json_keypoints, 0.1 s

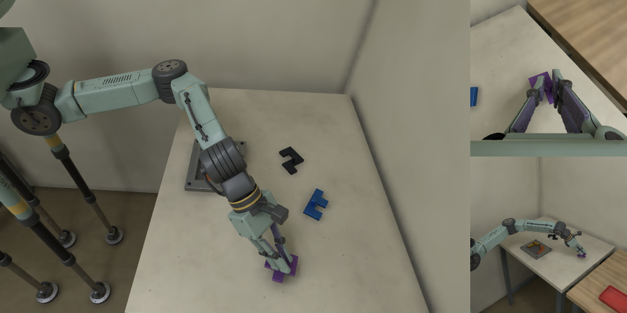R 826 -401 64, 47 -45 -76, -69 -73 0, 13. Camera 705 -646 643, 5 68 -73, 100 -5 2
{"arm": {"points": [769.2, -347.5, 155.2, 837.2, -389.6, 64.3, 814.8, -413.3, 64.3]}}

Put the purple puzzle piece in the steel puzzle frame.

{"arm": {"points": [755.0, -331.9, 188.1, 824.5, -369.2, 97.1, 812.8, -385.6, 97.2]}}
